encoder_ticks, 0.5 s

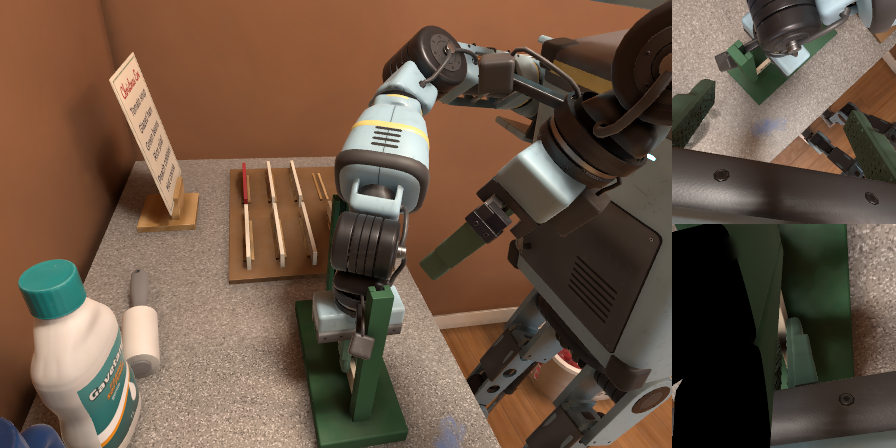R joints 116 -14 -129 65 -55 61 155, 468 87 55, -1 0 -100, 100 -1 -1, 7. L joints -21 130 53 122 124 -56 3, 394 166 324, 26 -39 -88, -82 -58 1, 110. Torso joints 504. Base. Camera 603 456 550, -21 -80 -56, -98 21 7
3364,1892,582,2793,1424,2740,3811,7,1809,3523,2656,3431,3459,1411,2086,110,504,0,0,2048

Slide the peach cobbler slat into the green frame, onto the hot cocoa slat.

3361,1892,583,2791,1427,2745,3808,30,1810,3523,2657,3431,3459,1410,2086,110,504,0,0,2048
